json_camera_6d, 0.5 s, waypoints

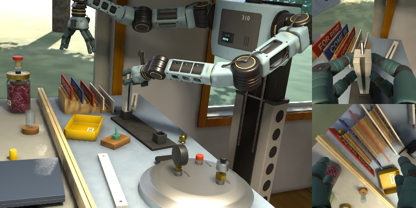R -333 -238 1622, -8 95 30, 95 16 -26, 112, tips 19 -66 131, 19 66 131, -19 66 131, -19 -66 131. L -105 -102 1530, -53 12 84, 84 -6 54, 20, tips 18 16 130, 19 -20 131, -19 -19 131, -19 17 131. Base. Camera 556, 8 -95 -30
{"right": {"position": [-0.333, -0.238, 1.622], "rotation": [0.295, -0.261, 0.919, 0.952, 0.165, -0.259], "gripper": 0.112, "thumb": [0.019, -0.066, 0.131], "index": [0.019, 0.066, 0.131], "middle": [-0.019, 0.066, 0.131], "ring": [-0.019, -0.066, 0.131]}, "left": {"position": [-0.105, -0.102, 1.530], "rotation": [-0.118, -0.991, 0.070, 0.841, -0.062, 0.538], "gripper": 0.020, "thumb": [0.018, 0.016, 0.130], "index": [0.019, -0.020, 0.131], "middle": [-0.019, -0.019, 0.131], "ring": [-0.019, 0.017, 0.131]}, "base": [0.000, 0.000, 0.000]}

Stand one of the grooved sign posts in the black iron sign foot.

{"right": {"position": [-0.334, -0.237, 1.622], "rotation": [0.299, -0.260, 0.918, 0.951, 0.164, -0.263], "gripper": 0.087, "thumb": [0.019, -0.050, 0.131], "index": [0.019, 0.050, 0.131], "middle": [-0.019, 0.050, 0.131], "ring": [-0.019, -0.050, 0.131]}, "left": {"position": [-0.106, -0.101, 1.530], "rotation": [-0.120, -0.990, 0.072, 0.841, -0.063, 0.537], "gripper": 0.025, "thumb": [0.018, 0.020, 0.130], "index": [0.019, -0.024, 0.131], "middle": [-0.019, -0.023, 0.131], "ring": [-0.019, 0.021, 0.131]}, "base": [0.000, 0.000, 0.000]}
